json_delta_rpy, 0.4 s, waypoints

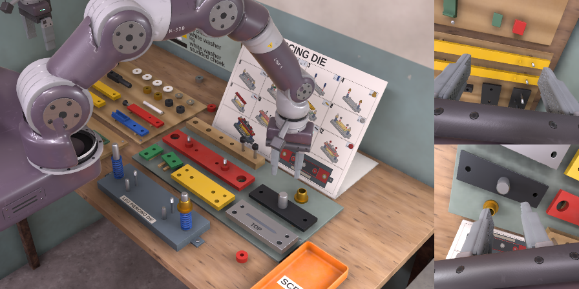R 498 -343 107, -2 0 -100, -52 85 1, 40. L 398 503 162, 0 0 -100, 0 100 0, 94. Base. Camera -303 -929 934, 56 56 -61, 71 -71 0

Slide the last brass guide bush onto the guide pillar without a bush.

{"right": {"position": {"x": 44.3, "y": -19.3, "z": -57.3}, "rotation": {"roll": 0.2, "pitch": -0.6, "yaw": -2.0}}, "left": {"position": {"x": 0.3, "y": 0.0, "z": 0.2}}, "base": {"forward": 0.0, "left": 0.1, "turn_left": 0.0}}
